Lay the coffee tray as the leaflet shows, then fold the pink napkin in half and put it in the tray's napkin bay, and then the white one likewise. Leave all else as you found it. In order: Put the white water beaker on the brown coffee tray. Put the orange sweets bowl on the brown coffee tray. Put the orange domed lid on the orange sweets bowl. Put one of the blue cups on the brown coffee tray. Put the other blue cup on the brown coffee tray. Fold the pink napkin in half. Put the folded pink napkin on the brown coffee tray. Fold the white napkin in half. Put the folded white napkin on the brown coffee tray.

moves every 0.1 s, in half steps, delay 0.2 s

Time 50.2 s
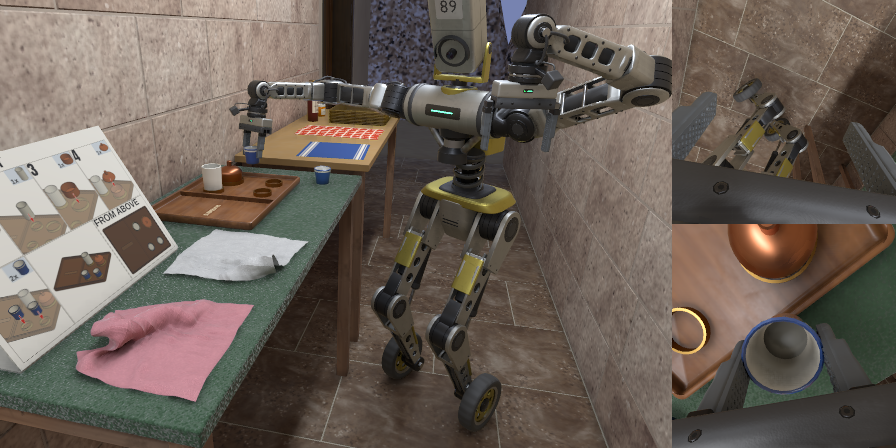C523 R435604636487598484420499561055e498556690 L591559481500600500400500505110e659526496

R569504427500492500500
R560522438498492500500
R539534461
R517536483500498498500
R504524498
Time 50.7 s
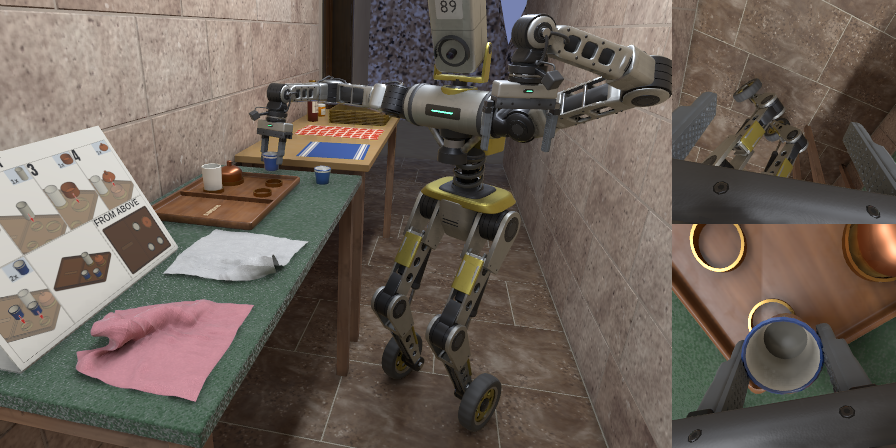C523 R451606619488598483416499555055e497556689 L591559481500600500400500505110e659526496

R498508500
hold
R500500500
hold
R500504494
R500508490
R498510490
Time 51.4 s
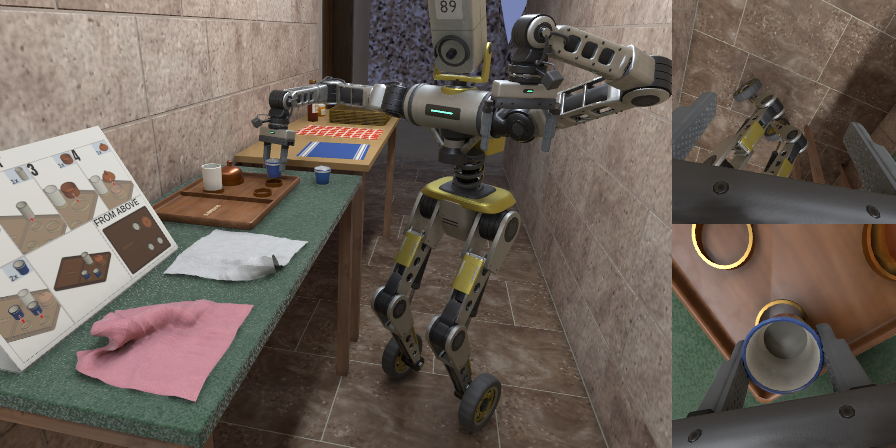C523 R452610618488598483416500555055e497556689 L591559481500600500400500505110e659526496

R498512494
R500518498
R502524500
R502522500
R500518500
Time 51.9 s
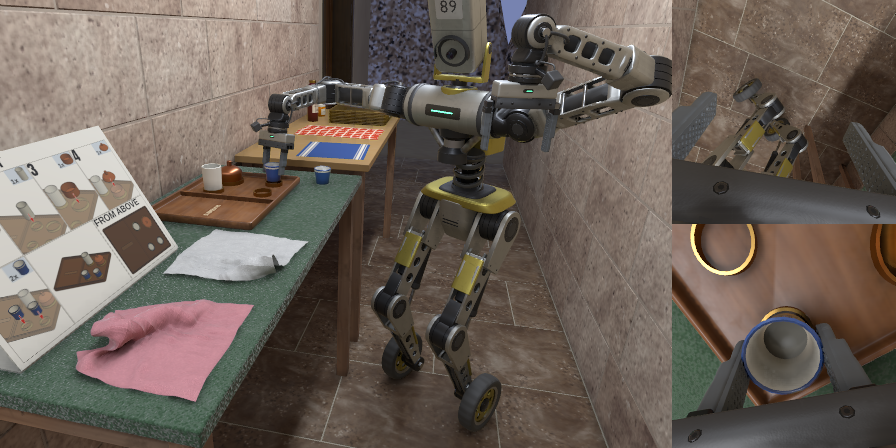C523 R452613617488598483416500555055e496556688 L591559481500600500400500505110e659526496

hold
hold
hold
R500500500500500500513
hold
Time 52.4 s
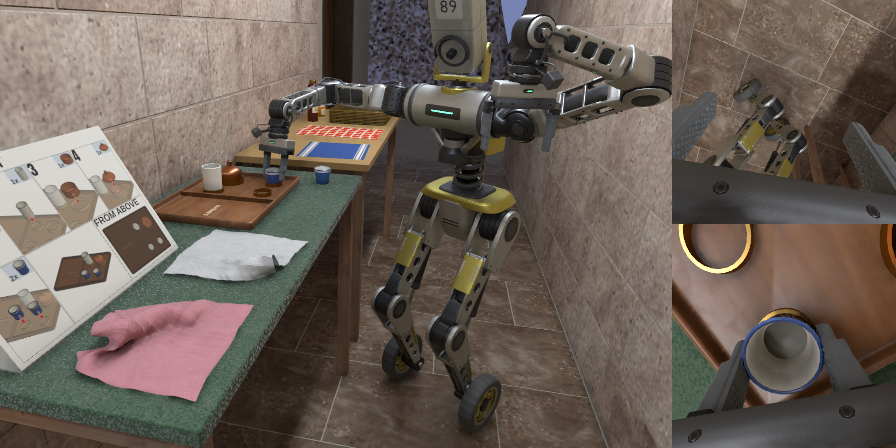C523 R452617617489598483416500555055e495556687 L591559481500600500400500505110e659526496

hold
hold
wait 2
R500484500
R502464500
R508440502
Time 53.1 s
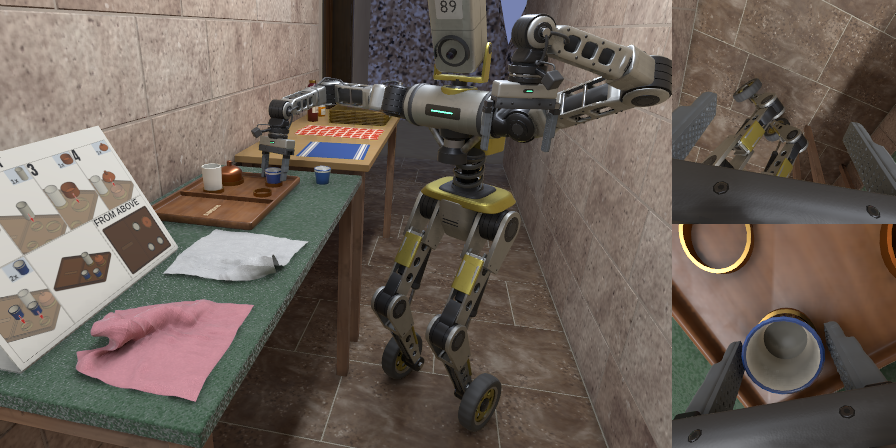C523 R452616617489598483416500555068e496556687 L591559481500600500400500505110e659526496

R520428507500500498504
R557450520506500496500
R593484533514500491504
R610502540516500489500
R612506540516500489504
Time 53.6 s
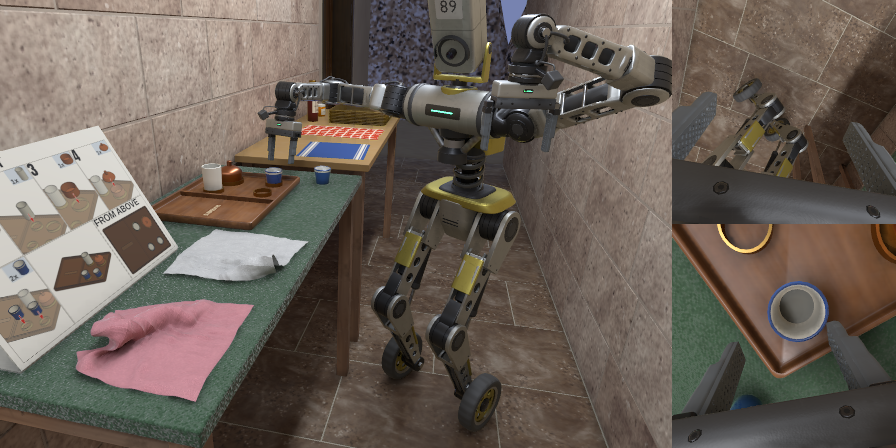C523 R463603621491599487416500555075e500557692 L591559481500600500400500505110e659526496

R605508536514500489500e535518527
R593508531512500492500e529520519
R569506524510500494500
R547504516506500494500
R524502509
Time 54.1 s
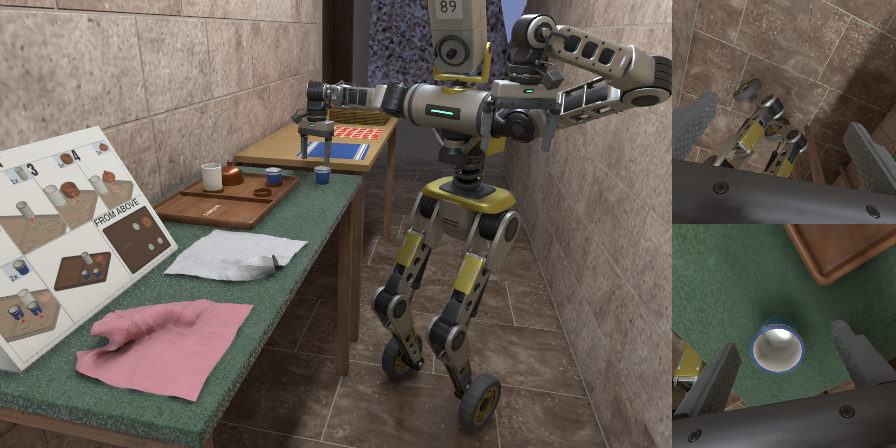C523 R489604629498600498416499555079e508561699 L591559481500600500400500505110e659526496

R508502504502500498500
hold
hold
R498516502
R498532504
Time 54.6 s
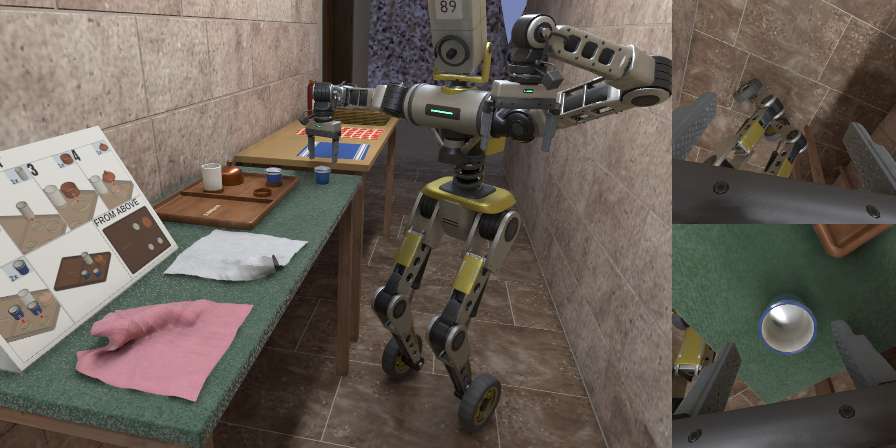C523 R492605630500600500416500555079e509562699 L591559481500600500400500505110e659526496

R498548504
R500556502
R500550500
R500538500
R500520500
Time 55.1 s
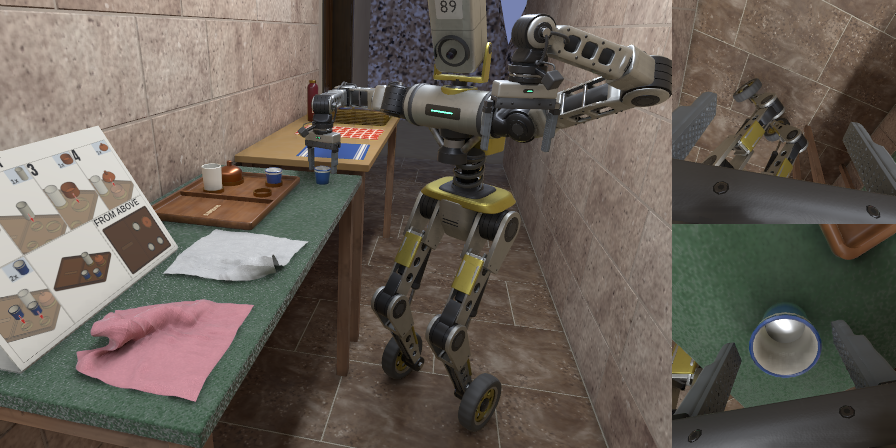C523 R491616631500600500416500555079e511562700 L591559481500600500400500505110e659526496

R500506500
hold
R500500500500500500469
hold
hold
hold
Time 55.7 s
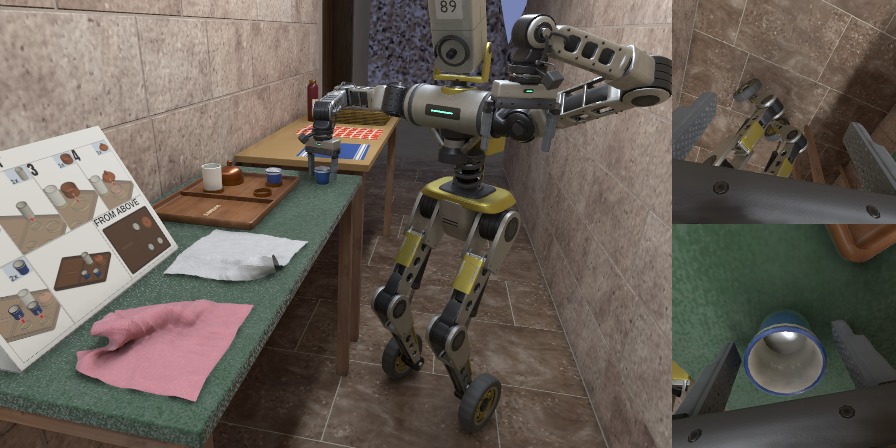C523 R491619631500600500416500555056e511561700 L591559481500600500400500505110e659526496

hold
R500500500500500500492
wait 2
R500482500
R496464496
R483450483
R469446465
R450458444
